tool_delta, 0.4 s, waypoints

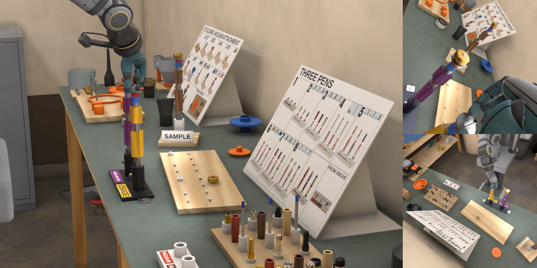R -149 321 1456, 0 100 0, 37 0 93, 12, tips 14 22 91, 14 55 93, 6 38 53. Base. Camera 1339, 0 28 96, 100 1 0

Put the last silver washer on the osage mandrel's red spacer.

R500500500500500500508t499493500i499508499m500499503 B500499500
